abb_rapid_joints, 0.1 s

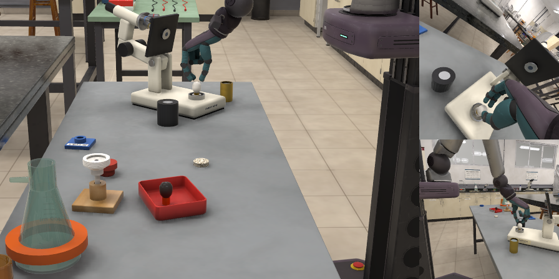R joints 51 49 18 120 16 -25 -28, 440 -243 102, 0 0 -100, 84 -54 0, 14, tips 15 31 124, 24 62 125, 7 59 125, -10 40 66, -21 39 60. Torso joints 776. Camera 786 1499 529, -20 -92 -33, -98 21 1
MoveAbsJ [51.1,48.8,17.6,119.6,15.9,-24.8,-27.6], vmax, fine, tool0;
g_MoveTo 14.3;
Set_thumb [14.9,31.3,124.3];
Set_index [24.0,61.9,125.3];
Set_middle [6.7,59.4,125.0];
Set_ring [-9.9,39.9,65.8];
Set_little [-21.1,38.6,59.9];
Set_torso [776.0];

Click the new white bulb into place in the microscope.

g_MoveTo 6.8;
Set_thumb [14.9,35.3,124.3];
Set_index [24.0,56.9,125.3];
Set_middle [6.7,54.4,125.0];
Set_ring [-10.0,39.7,65.7];
Set_little [-20.8,38.6,60.0];
